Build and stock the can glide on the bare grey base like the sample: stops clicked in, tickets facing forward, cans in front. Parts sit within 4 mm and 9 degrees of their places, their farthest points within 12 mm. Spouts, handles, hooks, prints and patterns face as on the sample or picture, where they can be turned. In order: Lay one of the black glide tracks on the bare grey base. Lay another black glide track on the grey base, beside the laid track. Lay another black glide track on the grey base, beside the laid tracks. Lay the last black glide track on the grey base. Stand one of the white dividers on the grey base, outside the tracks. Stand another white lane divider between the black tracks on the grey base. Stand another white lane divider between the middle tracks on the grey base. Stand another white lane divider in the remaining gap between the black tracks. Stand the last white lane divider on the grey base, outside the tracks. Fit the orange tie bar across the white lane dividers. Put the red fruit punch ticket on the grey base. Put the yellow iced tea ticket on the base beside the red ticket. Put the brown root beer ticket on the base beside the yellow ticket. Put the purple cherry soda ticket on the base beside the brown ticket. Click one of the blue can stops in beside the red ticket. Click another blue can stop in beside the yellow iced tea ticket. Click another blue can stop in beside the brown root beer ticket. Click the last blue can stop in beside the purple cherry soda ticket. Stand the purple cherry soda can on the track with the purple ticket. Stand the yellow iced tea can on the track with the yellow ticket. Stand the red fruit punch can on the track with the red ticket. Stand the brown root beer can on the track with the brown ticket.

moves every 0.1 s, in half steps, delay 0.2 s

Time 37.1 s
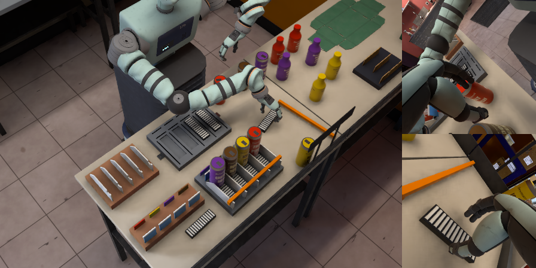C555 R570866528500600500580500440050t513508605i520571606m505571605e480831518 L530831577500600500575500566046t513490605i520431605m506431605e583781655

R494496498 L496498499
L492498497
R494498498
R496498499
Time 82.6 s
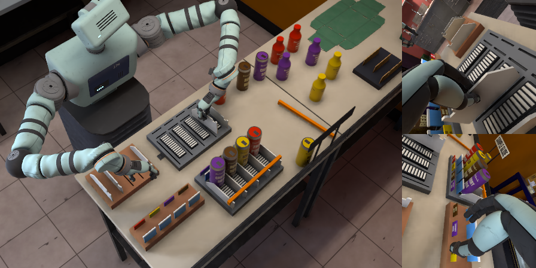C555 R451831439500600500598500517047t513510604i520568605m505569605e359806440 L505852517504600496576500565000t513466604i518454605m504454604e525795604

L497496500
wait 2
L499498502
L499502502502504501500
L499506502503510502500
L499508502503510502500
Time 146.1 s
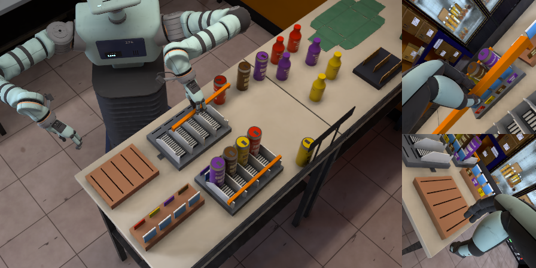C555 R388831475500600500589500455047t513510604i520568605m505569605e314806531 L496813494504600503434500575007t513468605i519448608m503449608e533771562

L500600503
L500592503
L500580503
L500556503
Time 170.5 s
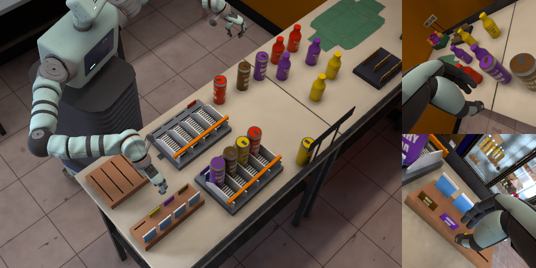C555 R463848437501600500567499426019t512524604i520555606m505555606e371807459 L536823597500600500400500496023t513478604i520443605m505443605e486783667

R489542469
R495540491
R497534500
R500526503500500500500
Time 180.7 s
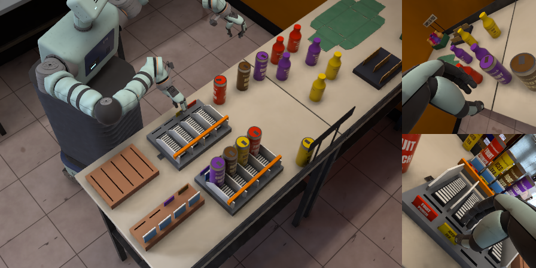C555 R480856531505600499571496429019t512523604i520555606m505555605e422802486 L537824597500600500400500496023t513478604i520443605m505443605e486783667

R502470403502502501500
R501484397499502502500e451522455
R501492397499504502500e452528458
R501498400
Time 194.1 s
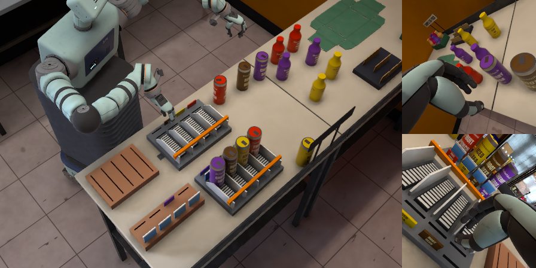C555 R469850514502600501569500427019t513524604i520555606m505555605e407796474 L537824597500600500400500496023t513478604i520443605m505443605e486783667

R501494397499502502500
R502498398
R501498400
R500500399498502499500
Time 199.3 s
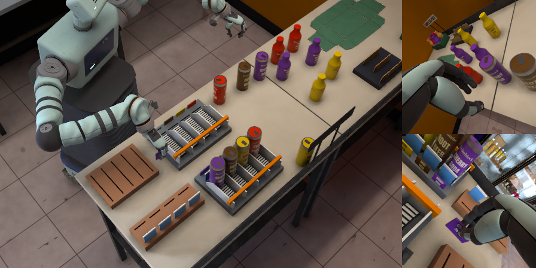C555 R464846473500600499566499425000t513534604i518546605m504544603e379801461 L536823597500600500400500496023t513478604i520443605m505443605e486783667

R481502607
R480518605
R480532595
R485546572
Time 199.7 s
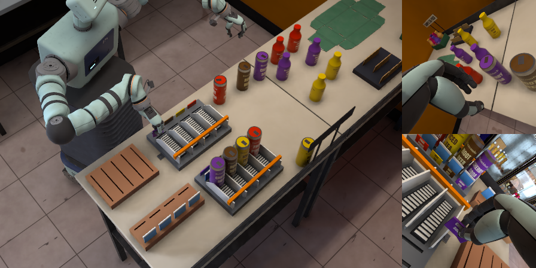C555 R460845499501600499566498425000t513534604i518546605m504544603e388797464 L537823597500600500400500496023t513478604i520443605m505443605e486783667

R490554545
R494548521
R495534506
R496516502
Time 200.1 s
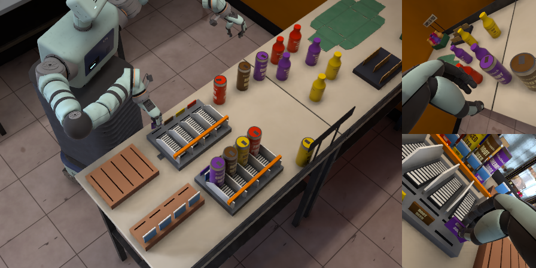C555 R457856513501600499566499425000t513534604i518546605m504544603e400798469 L537824597500600500400500496023t513478604i520443605m505443605e486783667

hold
R497496500
hold
hold
hold
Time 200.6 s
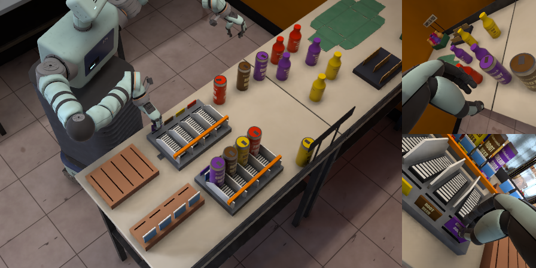C555 R457860513501600500566499425000t513534604i518546605m504544603e402801470 L537823597500600500400500496023t513478604i520443605m505443605e486783667

hold
R497498498
hold
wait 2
R497498500501498498500
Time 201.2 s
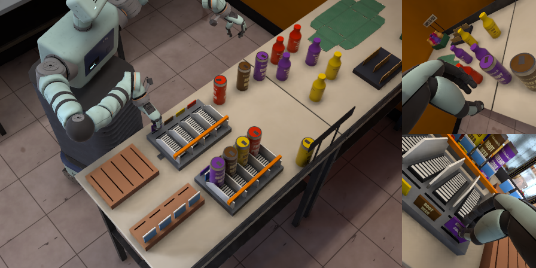C555 R457860513501600500566499425000t513534604i518546605m504544603e402801469 L537824597500600500400500496023t513478604i520443605m505443605e486783667

R496502499505492496500
R495504496509488495500
R495504494511488496500
R495502496508492496500
R497504498
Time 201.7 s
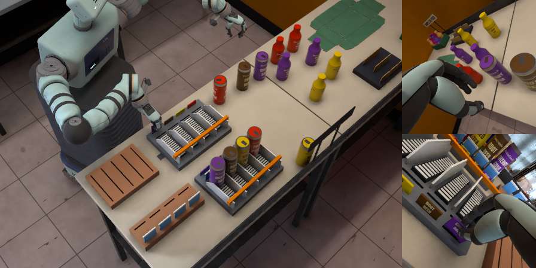C555 R457861513502600503569500427000t513534604i518546605m504544603e398804467 L537824597500600500400500496023t513478604i520443605m505443605e486783667

R497506500
R499506502
R499506502
R497508500
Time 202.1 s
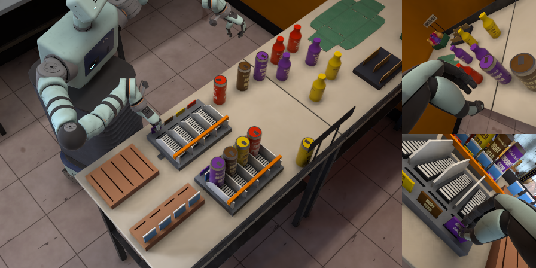C555 R457862512504600507572502431000t513534604i518546605m504544603e395806465 L536823597500600500400500496023t513478604i520443605m505443605e486783667

R497510500
R496512499
R496514499
R494516498
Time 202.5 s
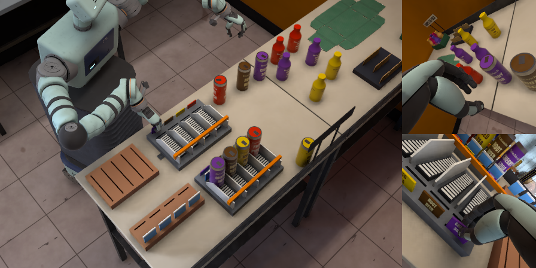C555 R457863513504600507572502431000t513534604i518546605m504544602e395807465 L537824597500600500400500496023t513478604i520443605m505443605e486783667

R494516498
Rm500496499
hold
Rt499510496
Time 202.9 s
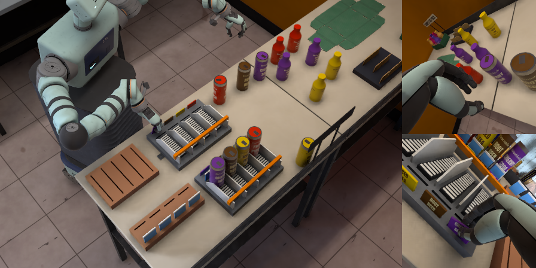C555 R457864513505600507572501431000t513534604i518546605m504544602e395808465 L537824597500600500400500496023t513478604i520443605m505443605e487783667

hold
R495508496t500505498i500497499m500498499
R497500498500500500500t500501500i500500501m500499500
R497498500t500499500i500501500m500501500 L497496498
R497498500t500499500i500502500m500502500
Rt500498500i500502499m500502500
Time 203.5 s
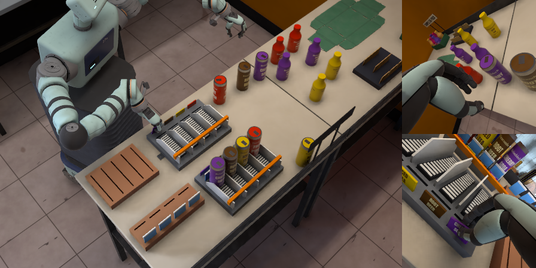C555 R457864513505600507572501431001t514533604i519547606m504545602e395808465 L537824597500600500400500496023t513478604i520443605m505443605e487783667

Rt500498500i500503500m500503500
Rt499493500i500505500m500507501
R499496502498502503500i501505500m501506502
R500496503493504510500i501504500m501505502
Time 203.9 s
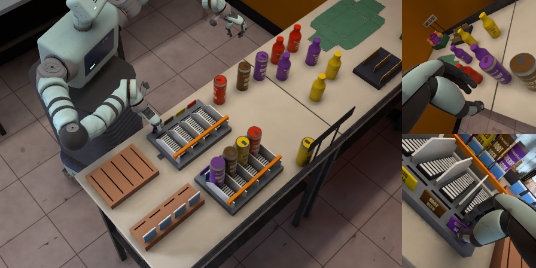C555 R457864513505600507572501431006t514531604i519550605m504548602e396808465 L537824597500600500400500496023t513478604i520443605m505443605e486783667

R504496505488506516500t500497500m501502502
R505496506483508522500m501502501
R504496508482508524500
R504494505484508518500
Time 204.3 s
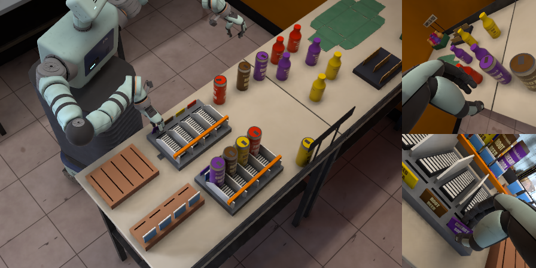C555 R458864513495600500569503428017t513525604i519554605m505554605e401805468 L536823597500600500400500496023t513478604i520443605m505443605e486783667

R500496503490506510500
R497496500496502505500
hold
hold
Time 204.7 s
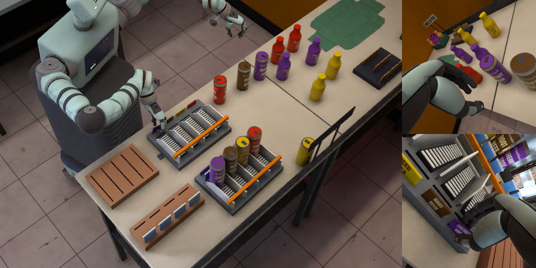C555 R458864514484598491565504424018t513524604i519554605m506555605e410799475 L537824597500600500400500496023t513478604i520443605m505443605e486783667

hold
Rt500505501i499497500m498496500
hold
R497498500t500506500i499497500m498496500
Rt501509498i499497500m499495499
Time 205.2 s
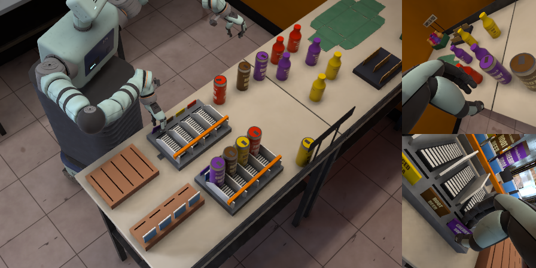C555 R458863514483598491566504425017t513525604i519554605m505554605e410799475 L537824597500600500400500496023t513478604i520443605m505443605e486783667

Rt501509498i499496500m500495499
Ri500496499m500495498
Rt501506499i500495499m500495498
Rt501509498i500495499m500494498
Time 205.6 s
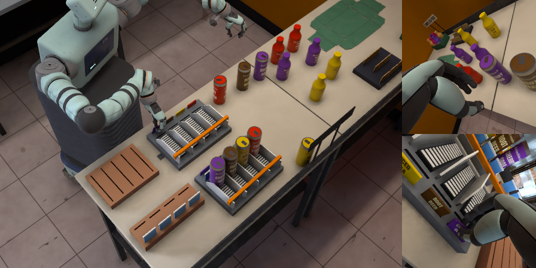C555 R458864514483598491566504425005t513532604i518550605m503549605e410799475 L537824597500600500400500496023t513478604i520443605m505443605e486783667

Rt501510497m500494498
Rt500512495i499494498m501494497
Rt500512495i499493497m501493496
Rt500513494
Rt500514494
R497490500
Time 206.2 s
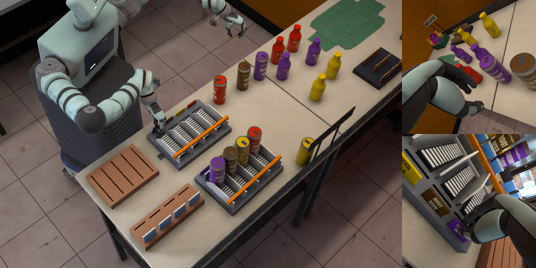C555 R458864514483598491566504425000t514535604i518547605m503547604e410799475 L537824597500600500400500496023t513478604i520443605m505443605e486783667

R497484500
R498480499
R498482499
R497488500
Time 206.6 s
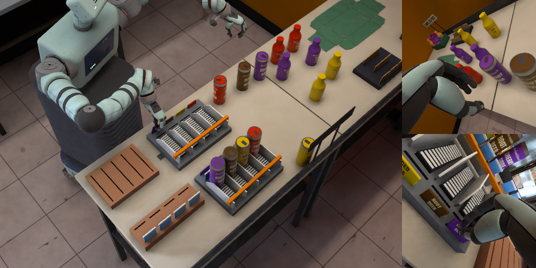C555 R458862514483598491566504425000t513535604i518547605m504546604e410798476 L537824597500600500400500496023t513478604i520443605m505443605e486783667

hold
hold
hold
R496498499502500494500
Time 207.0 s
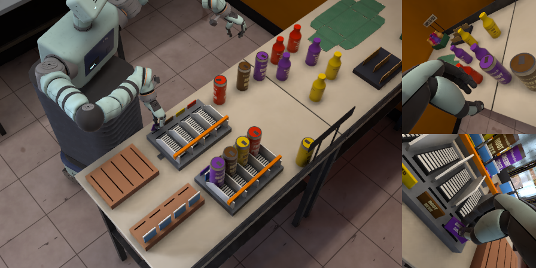C555 R458860514483598491566504425000t513535604i518547605m504546603e410796476 L537824597500600500400500496023t513478604i520443605m505443605e486783667

R492498497508498486500
R491498495510496480500
R489500494513496477500
R488500496513496477500
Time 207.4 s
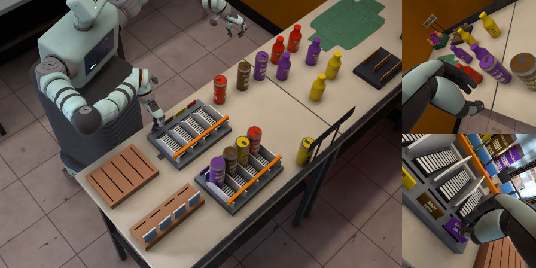C555 R458860514490599494567502425000t513535604i518547605m504546603e407797474 L537824597500600500400500496023t513478604i520443605m505443605e486783667

R490500497513496477500
R491500495513496477500
R491500495513496477500
R491502498509498482500
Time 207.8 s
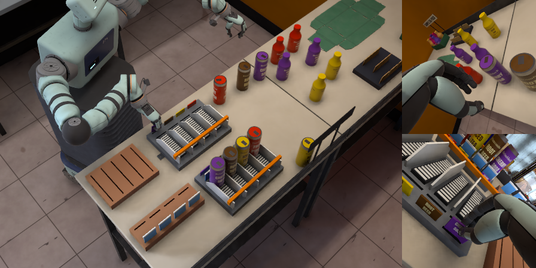C555 R457861513508600504569497428000t513535604i518547605m504545603e398803467 L537824597500600500400500496023t513478604i520443605m505443605e486783667

R496506499
R497506500
R499506502
R499506502
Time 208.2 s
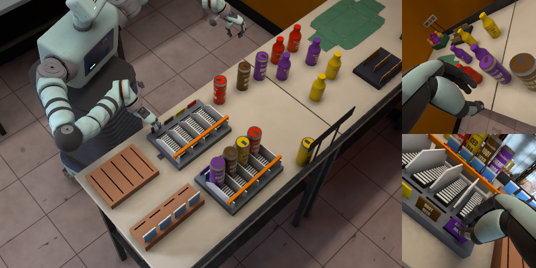C555 R456862513518598509569494428000t513535604i518547605m504545603e392807464 L536823597500600500400500496023t513478604i520443605m505443605e486783667

R497510500
R497512500
R497516500502500501500
R500518500
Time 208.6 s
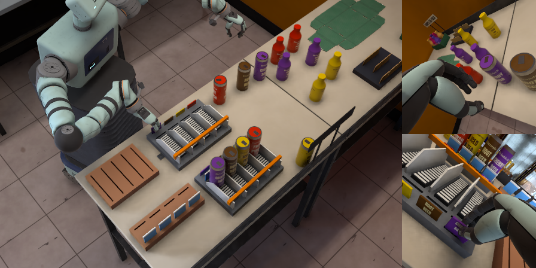C555 R456862513518598509569493428000t513536604i518547605m504545603e392808464 L536823597500600500400500496023t513478604i520443605m505443605e486783667

R498520499
R498498499
Ri500495499
R500502500500500500500
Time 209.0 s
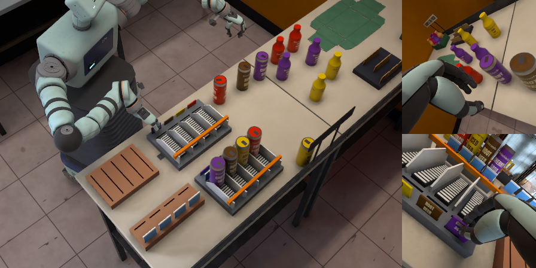C555 R456863513519598509569494428000t514536603i518547605m504546603e391809464 L536824597500600500400500496023t513478604i520443605m505443605e487783667

hold
Ri499494498
hold
R499500502
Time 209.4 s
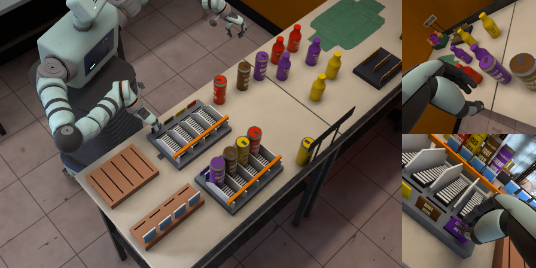C555 R456862512518598509569494428000t513536603i518548605m504546603e391808464 L537824597500600500400500496023t513478604i520443605m505443605e487783667

R497494500
R498490499
R498486499
R497486500
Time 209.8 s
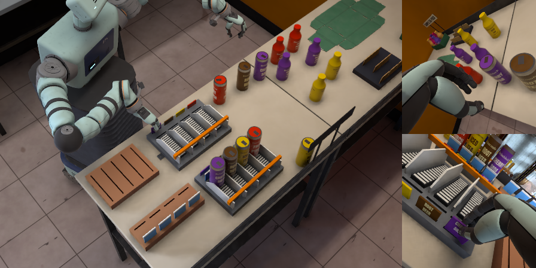C555 R456862512518598509569494428000t513536604i517548605m504546603e391808464 L537824597500600500400500496023t513478604i520443605m505443605e487783667

R497490500
hold
hold
hold
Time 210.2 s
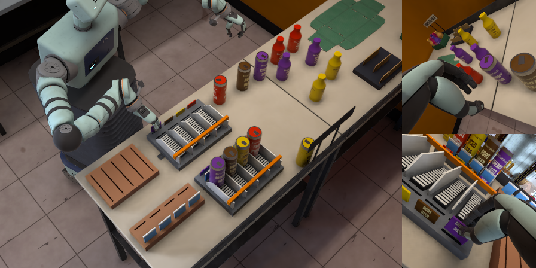C555 R456860512518598509569494428000t513536604i517548605m504546603e391806464 L536823597500600500400500496023t513478604i520443605m505443605e486783667

R496502502496496495500
R495506504496492489500
R496508502498494493500
R496508502
R497506500
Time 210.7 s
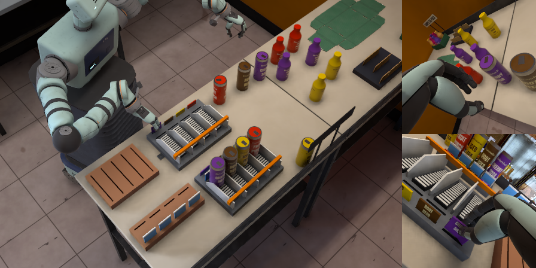C555 R456861513522597508571490431000t513536604i517548605m504546603e390808463 L537824597500600500400500496023t513478604i520443605m505443605e486783667

R497506500
R497506500
R497510500
R497512500500500500500
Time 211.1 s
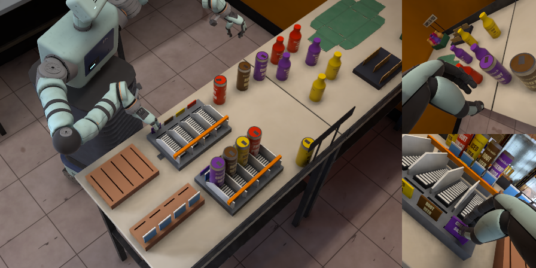C555 R456862513522597508572489431000t513536603i517548605m504546603e390810463 L536824597500600500400500496023t513478604i520443605m505443605e486783667

R497514500
R496516499
R496516499
hold
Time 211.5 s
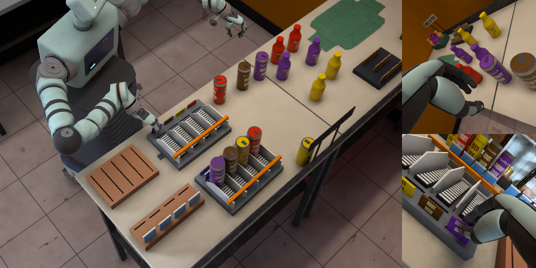C555 R456864513523597507572488431000t514537603i518549606m504546603e390811463 L537824597500600500400500496023t513478604i520443605m505443605e487783667

R498498499500500500500
R496498499
R496502499
hold
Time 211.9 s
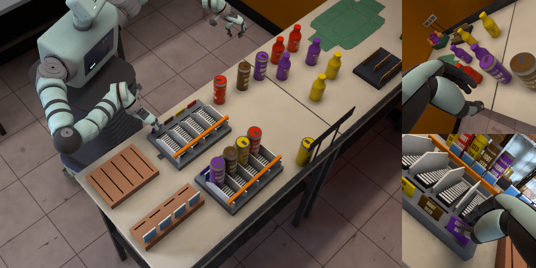C555 R456863513523597507572488432000t514538603i518549606m504547603e390811463 L536824597500600500400500496023t513478604i520443605m505443605e487783667

hold
hold
R496494499502500501500
R496488499
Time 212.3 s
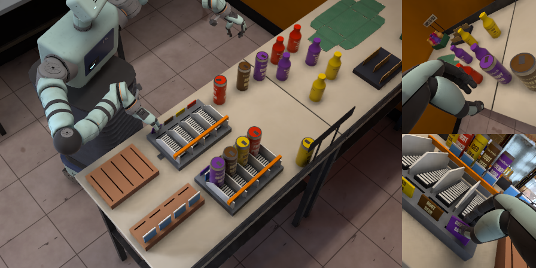C555 R456863513523597507572488432000t514537603i518549606m504546603e390811463 L536824597500600500400500496023t513478604i520443605m505443605e486783667

R497484500
R499482502498500499500
R499486502
hold
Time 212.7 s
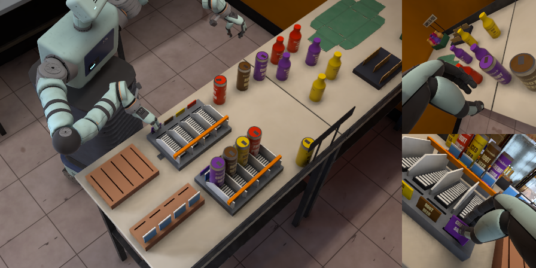C555 R456861512523597508572488432000t514537603i518549606m504546604e390809463 L537824597500600500400500496023t513478604i520443605m505443605e486783667

hold
hold
R498498503492498497500t500507497i500495498m500496498
R497498508486496495500
R497498508484496495500
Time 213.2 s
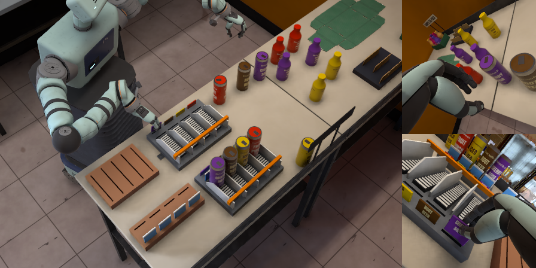C555 R456860512523597507572488432000t514537603i518549606m504546604e390808463 L537824597500600500400500496023t513478604i520443605m505443605e486783667

R497498508484496495500i500496499
R496498505491496495500
R498498503497498498500t500505498i500497499m500498499
R497498500
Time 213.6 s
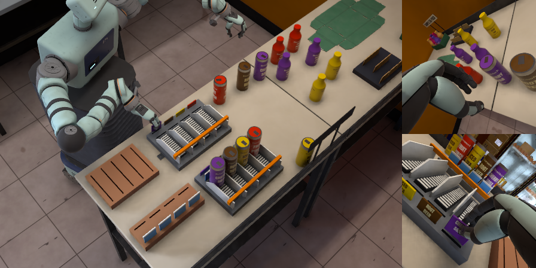C555 R456860513527596497573477436000t514536603i518549606m503546604e394809464 L537824597500600500400500496023t513478604i520443605m505443605e486783667

hold
hold
R497500500502498501500
R498502499502498504500t500503499i500498500m500499500
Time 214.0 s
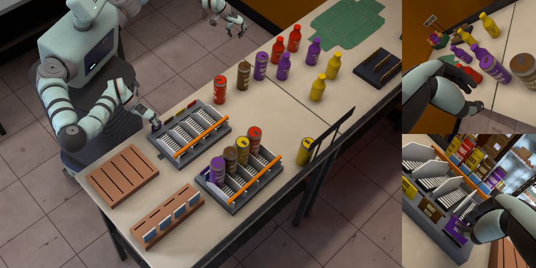C555 R456860514528596495574476437000t514536603i518549606m503546604e394810465 L537824597500600500400500496023t513478604i520443605m505443605e486783667

R498502499504498505500
R498500499503496502500i500498499m500498499
hold
R497498500
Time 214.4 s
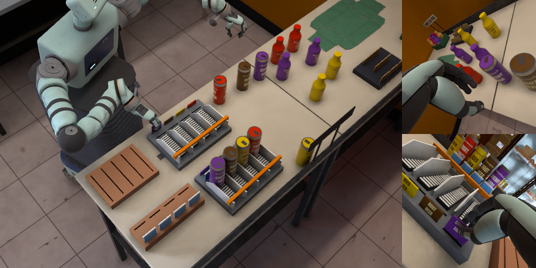C555 R456861513525597497575479438000t514536603i518550606m503547604e393810464 L537824597500600500400500496023t513478604i520443605m505443605e486783667

hold
hold
R497498500504500505500
R497498500505498509500
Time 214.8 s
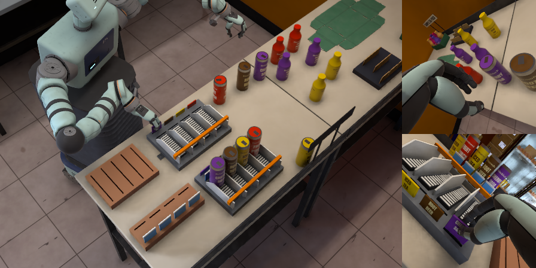C555 R456861513525597498576479439000t514535604i518550605m503546604e392810464 L537824597500600500400500496023t513478604i520443605m505443605e486783667

hold
hold
R500500500502500501500
R500502500503498502500
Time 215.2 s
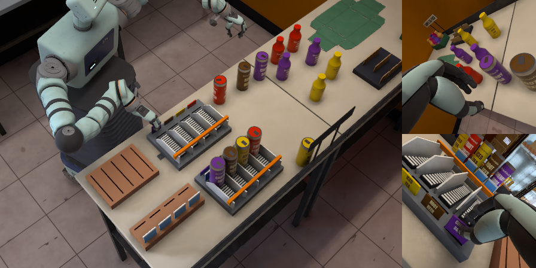C555 R456861513521598501577484439000t514535604i518550605m503546604e392809464 L537824597500600500400500496023t513478604i520443605m505443605e486783667

R497504500503496500500
R497504500502494497500
R497502498504494495500
R495502496504496495500
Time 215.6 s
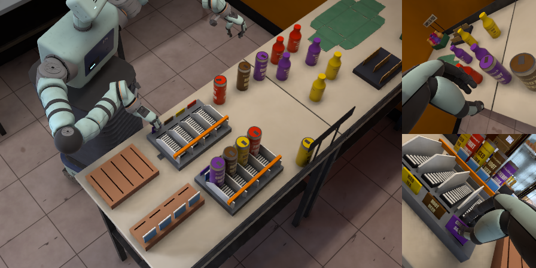C555 R456862513520598503578485440000t514535604i518550605m503546604e391810463 L537824597500600500400500496023t513478604i520443605m505443605e486783667

R496502499502498497500
hold
hold
hold
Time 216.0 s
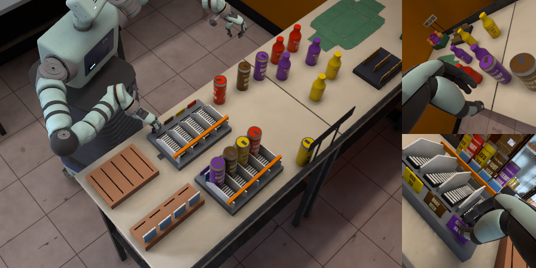C555 R456864513523597506580485442000t514535604i518550605m503546604e387812462 L536824597500600500400500496023t513478604i520443605m505443605e486783667

hold
R497502500504502495500
R496506499508506493500
R494508498508506493500
R496506499504504495500
